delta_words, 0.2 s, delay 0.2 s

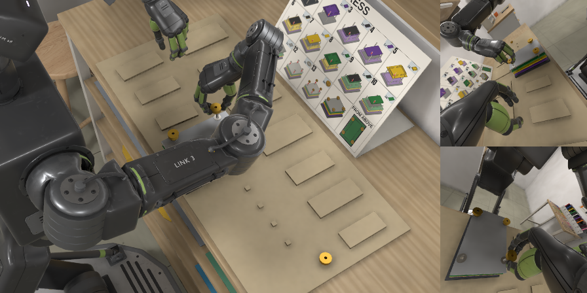R -13 1075 884, 0 100 0, -99 0 -12, 17, tips 15 32 124, 24 65 125, 6 63 125, -10 43 56, -22 42 51. L -135 1063 1061, 1 100 0, -72 1 70, 30, tips 15 -25 125, 24 -69 126, 6 -70 126, -10 -40 66, -21 -39 60. Base. Camera 1191, 0 81 58, 100 0 0

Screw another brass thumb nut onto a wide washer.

R right 4 down 2 near 1 tipaway 0 close 15t502526489i498484494m500487494r499500500l501499501 L right 0 close 1t500499499i500500500m500500500l500500500 B500500500
